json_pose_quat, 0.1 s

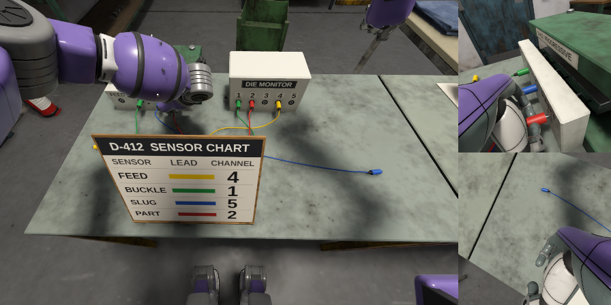R 598 -316 321, 80 -31 -51, -57 -13 -82, 16, tips 17 25 106, 17 68 108, 6 43 74, -10 40 66. L 597 176 38, 39 -1 -92, -2 -100 0, 2, tips 18 -34 106, 18 -57 107, 7 -45 62, -10 -43 55. Base. Head 0 59. Camera 150 0 488, 51 0 -86, 0 -100 0
{"right": {"position": [0.598, -0.316, 0.321], "rotation": [0.211, -0.602, 0.627, -0.448], "gripper": 0.016, "thumb": [0.017, 0.025, 0.106], "index": [0.017, 0.068, 0.108], "middle": [0.006, 0.043, 0.074], "ring": [-0.010, 0.040, 0.066]}, "left": {"position": [0.597, 0.176, 0.038], "rotation": [0.004, 0.980, -0.008, 0.196], "gripper": 0.002, "thumb": [0.018, -0.034, 0.106], "index": [0.018, -0.057, 0.107], "middle": [0.007, -0.045, 0.062], "ring": [-0.010, -0.043, 0.055]}, "base": [0.000, 0.000, 0.000], "head": [0.001, 1.031]}

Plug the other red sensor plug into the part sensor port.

{"right": {"middle": [0.006, 0.044, 0.074], "ring": [-0.010, 0.041, 0.066]}, "left": {"position": [0.603, 0.175, 0.038], "gripper": 0.000, "thumb": [0.021, -0.053, 0.095], "index": [0.023, -0.039, 0.095], "ring": [-0.010, -0.043, 0.056]}}
